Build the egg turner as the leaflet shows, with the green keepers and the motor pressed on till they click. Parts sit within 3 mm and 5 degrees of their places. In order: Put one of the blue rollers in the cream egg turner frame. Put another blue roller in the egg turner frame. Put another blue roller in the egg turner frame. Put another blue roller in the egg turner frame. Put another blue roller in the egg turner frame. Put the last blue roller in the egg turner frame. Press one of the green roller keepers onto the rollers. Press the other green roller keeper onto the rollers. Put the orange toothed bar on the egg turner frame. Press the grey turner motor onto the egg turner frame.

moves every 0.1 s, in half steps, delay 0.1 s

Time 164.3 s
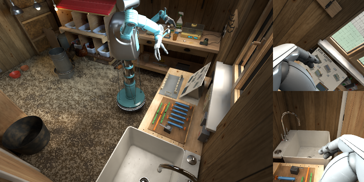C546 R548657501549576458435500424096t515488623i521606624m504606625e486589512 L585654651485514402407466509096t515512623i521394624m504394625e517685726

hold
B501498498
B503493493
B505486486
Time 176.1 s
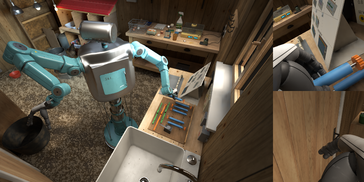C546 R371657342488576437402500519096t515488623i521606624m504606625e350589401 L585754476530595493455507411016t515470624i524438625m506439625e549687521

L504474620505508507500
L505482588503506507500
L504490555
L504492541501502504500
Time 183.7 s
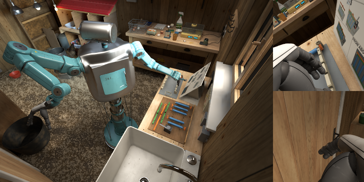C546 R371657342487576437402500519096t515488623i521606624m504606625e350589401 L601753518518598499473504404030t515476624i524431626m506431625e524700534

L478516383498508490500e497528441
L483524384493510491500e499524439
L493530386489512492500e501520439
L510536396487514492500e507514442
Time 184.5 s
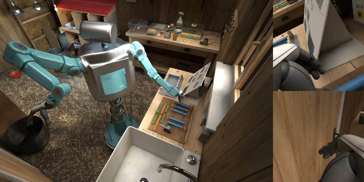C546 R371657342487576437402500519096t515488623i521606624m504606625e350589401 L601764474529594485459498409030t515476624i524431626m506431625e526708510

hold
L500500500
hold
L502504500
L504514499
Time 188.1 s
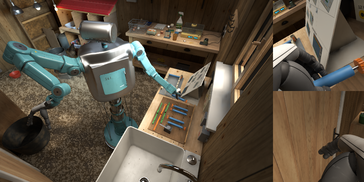C546 R371657342487576437402500519096t515488623i521606624m504606625e350588401 L592758481526596489454502411017t515472624i525440626m506440625e522707520

L470462613506500513500e474464593
L493476622502498510500e475460585
L515490624499496508500e475460573
L528502622497498506500e479462559
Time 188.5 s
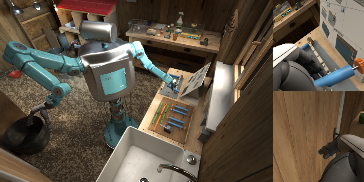C546 R371657342488576437402500519096t515488623i521606624m504606625e350589401 L585750504517598493454502411017t515472624i525440626m506440625e515700539

L536514621498498502500e481464548
L538522619496496497500e482470538
L537530617497496491500e481476529
L533536616498498486500e480484523
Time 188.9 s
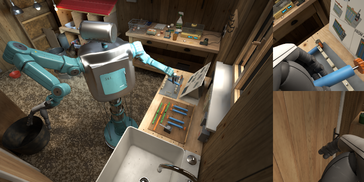C546 R371657342488576437402500519096t515488623i521606624m504606625e350588401 L591752530515598490455498411017t515472624i525440626m506440625e511693550

L527540615501498480500e477492515
L521544613504496476500e479502503
L516548604508494473500
L513548589510494473500
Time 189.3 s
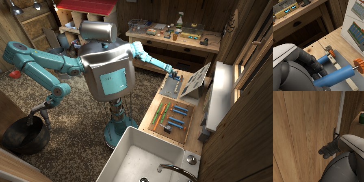C546 R371657342488576437402500519096t515488623i521606624m504606625e350589401 L598760554528596491457504410017t515472624i525440626m506440625e507690553

L511540562509494479500
L506528537508494485500
L504514515t503487497
hold
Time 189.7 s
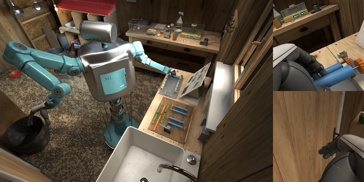C546 R371657342488576437402500519096t515488623i521606624m504606625e350588401 L600768569542591498463516409017t515472624i525440626m506440625e506695548

hold
L500502498500500498500
hold
hold
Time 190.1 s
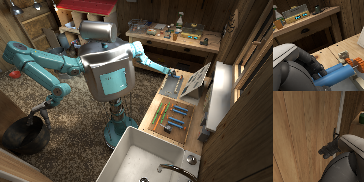C546 R371657342488576437402500519096t515488623i521606624m504606625e350588401 L601769570543590499463517409017t516472624i525440626m506440625e506696547

L498500500498502498500
L496502499497502493500
L496502501497504491500
L498504500497504493500
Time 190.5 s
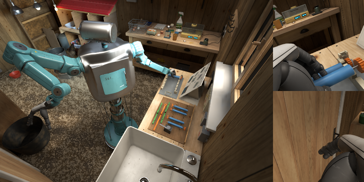C546 R371657342487576437402500519096t515488623i521606624m504606625e350588401 L600769570546589498463517409017t516472624i525440626m506440625e505696547

L500504500499502496500
L500506500
L500506502
L498508502
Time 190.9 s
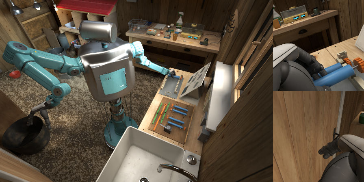C546 R371657342487576437402500519096t515488623i521606624m504606625e350588401 L600770569549587496462517409017t516472624i525440626m506440625e504697546

L498506500
L496506499
L498506502
L500508502
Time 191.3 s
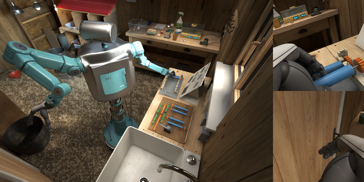C546 R371657342487576437402500519096t515488623i521606624m504606625e350588401 L600771570549587496462517409017t516472624i525440626m506440625e504698545

L502512500501500504500
L502516498503500509500
L502516498505500509500
L502514498505500507500
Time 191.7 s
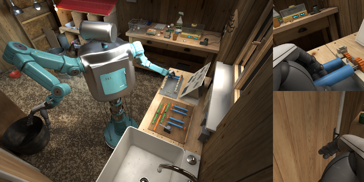C546 R371657342487576437402500519096t515488623i521606624m504606625e350588401 L600774570546589497461517409017t516472624i525440626m506440625e506699544

hold
L500502500500500502500
hold
hold
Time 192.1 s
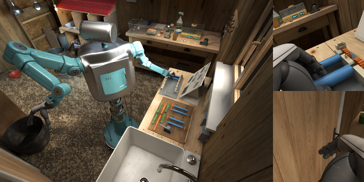C546 R371657342487576437402500519096t515488623i521606624m504606625e350588401 L600776570543590499461517410017t516472624i525440626m506440625e508699543

Lt501491498i498506498m500503499
Lt500497499i499502499m500501499
Lt500501500i500499500m500499500
Lt500501500i501499500m500499500
Lt500502500i500498500m500498500
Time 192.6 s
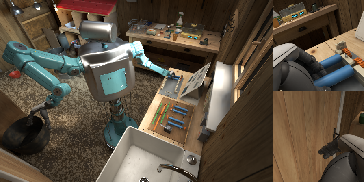C546 R371657342487576437402500519096t515488623i521606624m504606625e350588401 L600776570543590499461517410019t516473624i524439626m507439625e508699544

Lt500502500i500497500m500497500
Lt500505500i500493500m500493500
Lt500504500i500492500
Lt500501500i499495499
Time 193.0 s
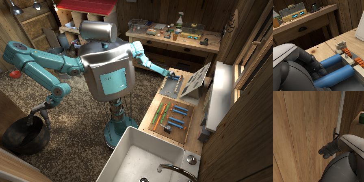C546 R371657342487576437402500519096t515488623i521606624m504606625e350588401 L600776570543590499461517410025t516475625i525435626m507435625e508699544

Lt500499500m500496501
hold
hold
Lm500497500
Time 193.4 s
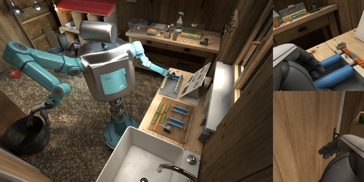C546 R371657342487576437402500519096t515488623i521606624m504606625e350588401 L600776570543590499461517410030t516477625i524431625m507432625e508699544

Lm499496500
hold
hold
hold
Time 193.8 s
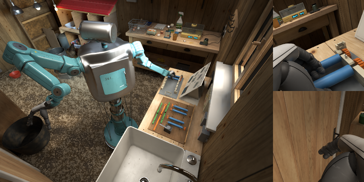C546 R371657342487576437402500519096t515488623i521606624m504606625e350588401 L600776569543590499461517410030t516476625i524431625m506431625e508699544

Lm500497501
hold
L500490498502500500500
L503470494504500503500e493486521
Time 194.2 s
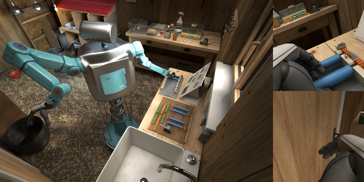C546 R371657342488576437402500519096t515488623i521606624m504606625e350588401 L600775569543590499461517410030t516476625i524431625m506431625e508699544

L511452469511508508500m500500501e500478528
L520444436520518517500m500502500
L528444409523530524500
L532446400520540525500
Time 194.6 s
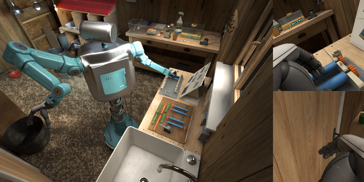C546 R371657342487576437402500519096t515488623i521606624m504606625e350588401 L602767563537593504454522414031t516476625i524431625m506429626e508695548

L529450401516548525500e542460527
L524456409510554524500e546450529
L519464416507556521500e544446527
L516466424505556519500e543444525
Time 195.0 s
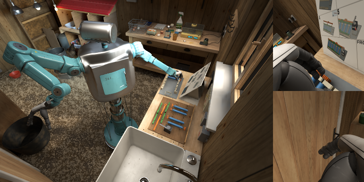C546 R371657342487576437402500519096t515488623i521606624m504606625e350589401 L607756543522597506425521437031t516476625i524431625m506430626e516688553

L511470429504556515500e541444523
L508474432500558512500e535446520
L504478436498558510500e521464511
L501478439499558508500e509482505
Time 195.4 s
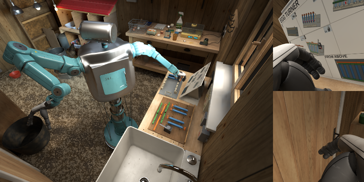C546 R371657342487576437402500519096t515488623i521606624m504606625e350589401 L610750527512599503404513474031t516476625i524431625m506430626e524676558

L497482441499558506500e506490503
L495484443497558504500e508488503
L492486446498558502500e514482502
L490490448498558500500e520476501
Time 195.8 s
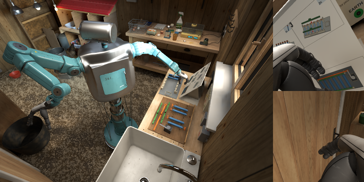C546 R371657342487576437402500519096t515488623i521606624m504606625e350589401 L609746514508600498402508516031t516476625i524431625m506430626e526673559

L488494448499558496500e529472498
L486498447499560496500e535466495
L484500449499558494500e540464490
L483504451499554492500e530484486
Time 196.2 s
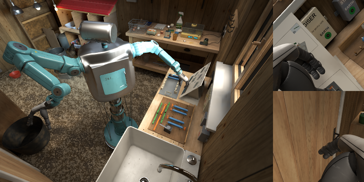C546 R371657342488576437402500519096t515488623i521606624m504606625e350589401 L607745502507600494418510556031t516476625i524431625m506430626e532667558

L481508453499554492500e505528483
L480510448500556490500e489558478
L477514442498558488500
L477520442498558486500
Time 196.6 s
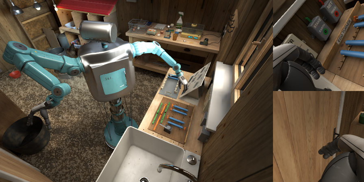C546 R371657342487576437402500519096t515488623i521606624m504606625e350588401 L603746492511599490447514583031t516476625i524431625m506430626e534671555

L478524444498558486500
L478532444498558484500
L480538444499558482500
L483544443497556479500
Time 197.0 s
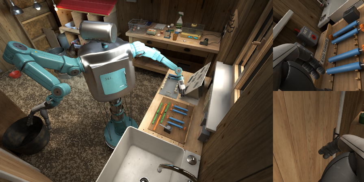C546 R371657342487576437402500519096t515488623i521606624m504606625e350589401 L599751479516597483487519597031t516476625i524431625m506430626e535682546

L486548445495552481500
L491552450495548481500
L494546461495540483500
L496536471496528487500
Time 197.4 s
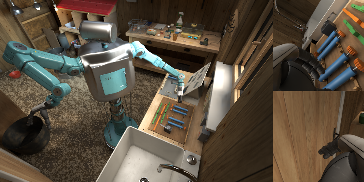C546 R371657342487576437402500519096t515488623i521606624m504606625e350589401 L596761467521594473528521594031t516476625i524431625m506430626e539692531

L498522484497518491500
L499510494
hold
hold
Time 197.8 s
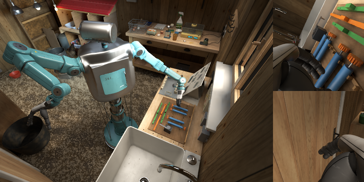C546 R371657342487576437402500519096t515488623i521606624m504606625e350589401 L596766463522592467543521588031t516476625i524431625m506430626e541694523

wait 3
L502500500
hold
L502500500
hold
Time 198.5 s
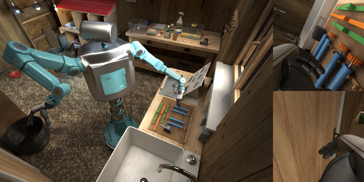C546 R371657342487576437402500519096t515488623i521606624m504606625e350589401 L596767463523592468542521588031t516476625i524431625m506430626e541694523

hold
L503512494
L506526489
L508534487
L508534487
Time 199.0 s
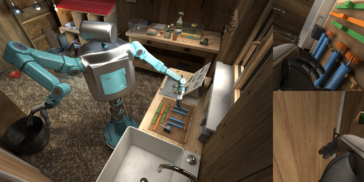C546 R371657342488576437402500519096t515488623i521606624m504606625e350589401 L597769462522592467542521588031t516476625i524431625m506430626e542695519

L506530489
L505524491
L503514494502502500500
L500506498
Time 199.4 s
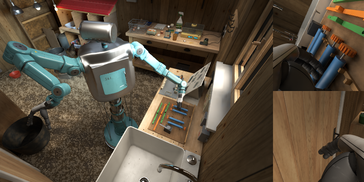C546 R371657342487576437402500519096t515488623i521606624m504606625e350589401 L598775460522592467542521588031t516476625i524431625m506430626e545695509

L502500500500500500500
Lt499497500i500502501m500503500
Lt499494500i500504501m500506500
L500500500i500505500
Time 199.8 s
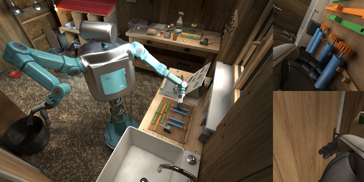C546 R371657342487576437402500519096t515488623i521606624m504606625e350589401 L598776459522592467543521588030t515476625i524431625m506431626e546695507

Lt500495500i500507500m500506500
Lt500495500i500507500m500501500
Lt500495500i500501500
Lt500497499i500503499m500503499
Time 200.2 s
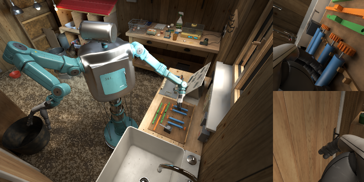C546 R371657342487576437402500519096t515488623i521606624m504606625e350589401 L598776459522592467543521588019t515470625i524436626m506436626e546695507

Lt501494498i499505498m500506498
Lt501490496i499508497m500508497
Lt501489496i499508497
Lt501489497
Li499507498
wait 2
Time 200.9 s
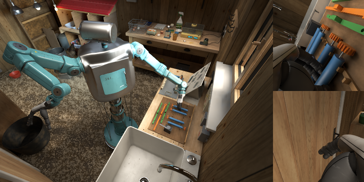C546 R371657342487576437402500519096t515488623i521606624m504606625e350589401 L598776459522592467543521588017t515469624i524437625m507437625e546695507

L501480504502498500500
L497462508502496500500
L483456520504490501500
L467460529508482501500e463486612
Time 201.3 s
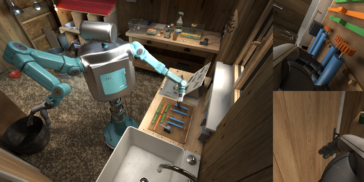C546 R371657342487576437402500519096t515488623i521606624m504606625e350589401 L598771461523592469541519589017t515469624i524438625m507437625e544695514

L458460538510476502500e458476615
L449454557510464502500e439472620
L447450581508452501500e424458626
L457450595504446503500e426448610
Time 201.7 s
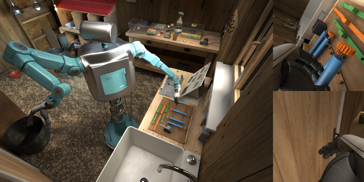C546 R371657342487576437402500519096t515488623i521606624m504606625e350589401 L589762472527595483519512597017t515469624i524438625m507437625e533691538

L477456598501446506500
L501468597496446512500
L522480592492446513500
L535490586490446515500
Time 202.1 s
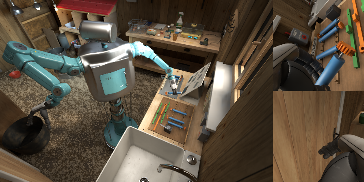C546 R371657342488576437402500519096t515488623i521606624m504606625e350588401 L585754492527596493479513597017t515469624i524438625m507437625e519681557

L544496582491446517500
L549500576491446517500
L550504570491446517500
L547506566493446517500
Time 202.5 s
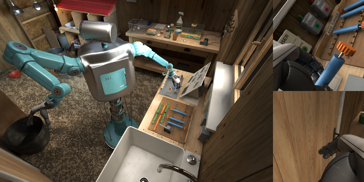C546 R371657342488576437402500519096t515488623i521606624m504606625e350588401 L594753510517598495442514580017t515469624i524438625m507437625e515679559

L541506561496446516500
L536506558498444514500
L530506553498444514500
L525506550500444512500
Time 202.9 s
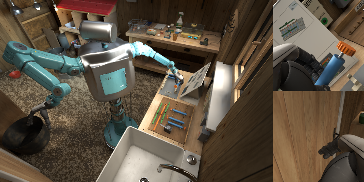C546 R371657342488576437402500519096t515488623i521606624m504606625e350588401 L602755523508600496414508550017t515469624i524438625m507437625e517679559

L519508549502444512500t502488497
L513508547506444511500
L507508544509444507500
L502508541509442505500
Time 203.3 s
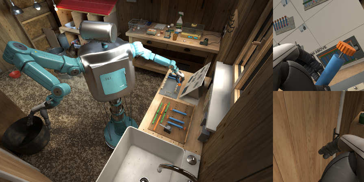C546 R371657342487576437402500519096t515488623i521606624m504606625e350588401 L605756533500600500401500512017t515469624i524438625m507437625e515685555

L498508540511442506500
L494510538514444504500
L490512537514446502500
L486512536516446500500
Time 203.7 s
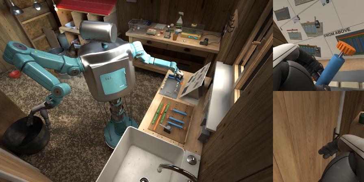C546 R371657342487576437402500519096t515488623i521606624m504606625e350588401 L604758542495600507405497470017t515469624i524438625m507437625e513694547

L485514534516446500500
L483516532518446501500
L481518531518446501500
L483520530518450499500
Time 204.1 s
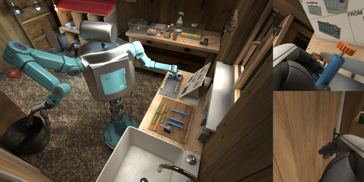C546 R371657342487576437402500519096t515488623i521606624m504606625e350588401 L601761550490598515424502435017t515469624i524438625m507437625e514700539

L486522526518454499500
L489520521516462498500
L491516517512470498500
L492516513510476500500
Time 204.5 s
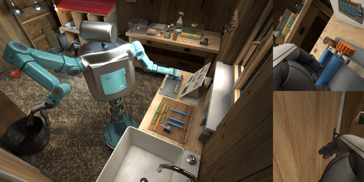C546 R371657342487576437402500519096t515488623i521606624m504606625e350588401 L597766555485596523448512415017t515469624i524438625m507437625e520703530

L494514511508480501500
L499510508506486501500
L499508504504490501500
hold
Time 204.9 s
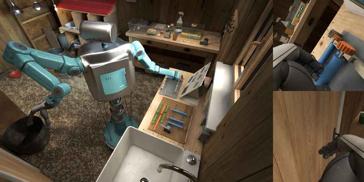C546 R371657342487576437402500519096t515488623i521606624m504606625e350588401 L596768558482595526460516410017t515469624i524438625m507437625e525703526

hold
L500498502
hold
hold
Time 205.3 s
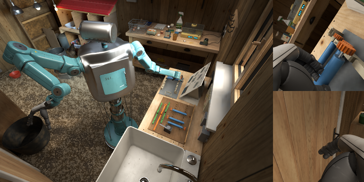C546 R371657342487576437402500519096t515488623i521606624m504606625e350588401 L596769558481595526461517410017t515469624i524438625m507437625e526703525

hold
L500506498502500500500
L500510498504500503500
L500510498
L500510500
